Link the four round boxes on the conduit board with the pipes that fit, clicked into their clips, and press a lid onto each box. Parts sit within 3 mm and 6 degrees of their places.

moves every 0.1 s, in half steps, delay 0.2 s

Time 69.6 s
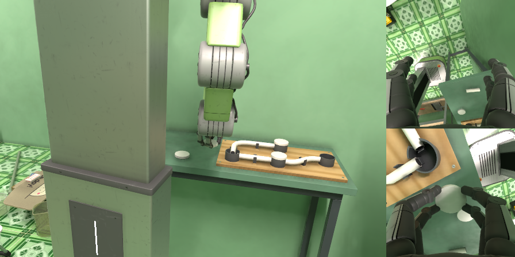C519 R525610522499600501436501423032t521478645i518525645m482528646r482473646e518564447 L380575567500600500550500587126t518574647i518426647m482426647r482574647e411537501

R580506495498528499500
R564512496500518500500
R535508497
R512502497t497534482i501449468m501446466r501553466
Rt497530485i501453473m501450471r501549471
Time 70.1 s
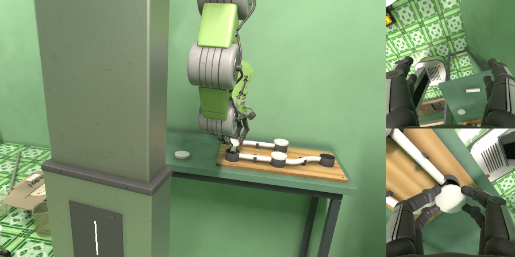C519 R543610522499600501421500439032t521478645i518525645m482528646r482473646e520564450 L380575567500600500550500587126t518574647i518426647m482426647r482574647e411537501

Rt497525490i501460480m501457478r501543479
Ri501460480m501456478r501543479
Ri501460480m501455477r501544478
R501506498498500499500t497526489i501460480m501456477r501544477
R502518496i501460480m501456477r501544477
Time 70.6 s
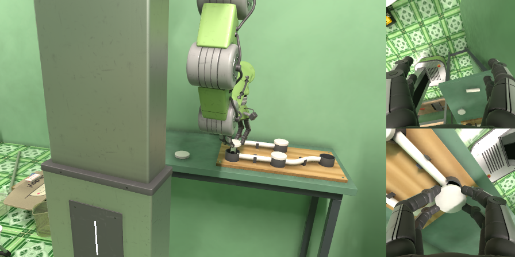C519 R543610522500600501421500439033t520476645i518525645m482528646r482472646e520564450 L380575567500600500550500587126t518574647i518426647m482426647r482574647e411537501

R502526496i501460480m501456477r501544477
R501526498i501460480m501456477r501544477
R499524497i502460480m502456477r502544477
R499520497i502460480m502456477r502544477
R501518498i502460480m502456477r502544477
